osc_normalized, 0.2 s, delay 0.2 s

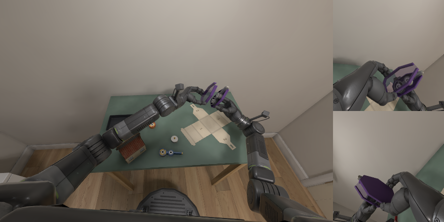R 530 -220 979, 2 95 31, 100 -1 -2, 47, tips 15 15 125, 23 78 125, 7 78 126, -10 42 56, -22 42 51. L 532 -148 1003, 3 -93 -36, -100 -3 -1, 51, tips 15 -14 124, 23 -80 125, 7 -80 125, -10 -43 56, -22 -42 51. Base. Head 3 50. Camera 71 3 1453, 63 4 -77, 6 -100 0

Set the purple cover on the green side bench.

[0.000, 0.000, 0.000, 0.000, 0.000, 0.000, 0.32, 0.000, 0.000, 0.000, 0.000, 0.000, 0.000, 0.000, 0.000, 0.000, 0.000, 0.000, 0.000, 0.000, 0.000, 0.000, 0.061, 0.152, -0.077, 0.250, 0.002, 0.030, 0.25, 0.000, 0.000, 0.000, 0.000, 0.000, 0.000, 0.000, 0.000, 0.000, 0.000, 0.000, 0.000, 0.000, 0.000, 0.000, 0.000, 0.000, 0.000, 0.000, 0.000]
